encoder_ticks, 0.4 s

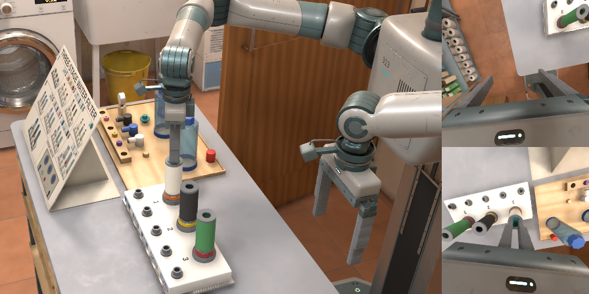R joints 96 30 -94 93 -85 88 -100, 640 -135 181, 0 0 -100, -29 -96 -1, 14. L joints -24 130 28 122 -59 70 -136, 467 354 306, 0 0 -100, 0 -100 0, 128. Torso joints 760. Base. Camera 1021 1113 1110, -31 -76 -57, -94 34 6
3135,2387,973,3110,1077,3044,912,14,1774,3529,2362,3432,1374,2844,503,128,760,0,0,2048

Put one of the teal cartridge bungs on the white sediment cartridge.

3137,2386,974,3112,1079,3048,915,29,1778,3528,2362,3434,1375,2845,504,128,759,0,0,2048
